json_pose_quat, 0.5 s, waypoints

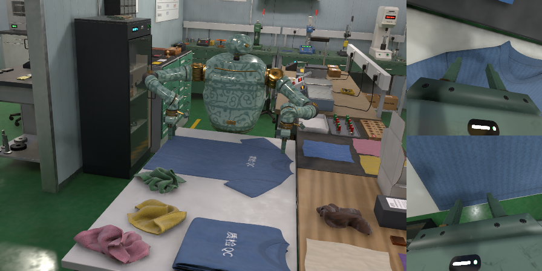R 494 -303 840, 0 0 -100, 100 -4 0, 56. L 525 310 839, -1 -1 -100, 100 -5 -1, 56. Base. Camera 2539 157 1599, -93 -13 -34, -15 99 5
{"right": {"position": [0.494, -0.303, 0.840], "rotation": [0.001, -0.721, -0.693, -0.001], "gripper": 0.056}, "left": {"position": [0.525, 0.310, 0.839], "rotation": [0.000, -0.724, -0.690, 0.006], "gripper": 0.056}, "base": [0.000, 0.000, 0.000]}

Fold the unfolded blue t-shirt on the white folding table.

{"right": {"position": [0.494, -0.303, 0.816], "rotation": [0.001, -0.724, -0.689, -0.001]}, "left": {"position": [0.524, 0.311, 0.815], "rotation": [0.000, -0.725, -0.689, 0.005]}}
